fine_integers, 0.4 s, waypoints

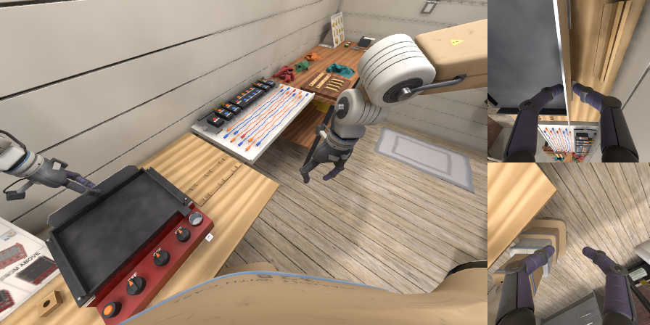R 329 -269 1052, 0 -1 -100, -1 -100 1, 45, tips 0 -31 146, 0 30 147. L 423 413 1010, 13 -23 -96, 72 69 -6, 13, tips 0 14 145, 0 -15 146. Base. Camera 93 -11 1456, 63 -10 -77, -15 -99 0
32948,-26938,105169,31347,-81,9,4465,0,-3120,14596,0,3005,14688,42281,41328,100965,11382,26880,-2338,1287,0,1444,14538,0,-1503,14617,0,0,0

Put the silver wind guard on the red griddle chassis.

32943,-26925,105178,31344,-81,9,4465,0,-3129,14593,0,3016,14682,40951,40049,105957,11380,26880,-2341,1389,0,1493,14522,0,-1519,14615,-2,-7,-4
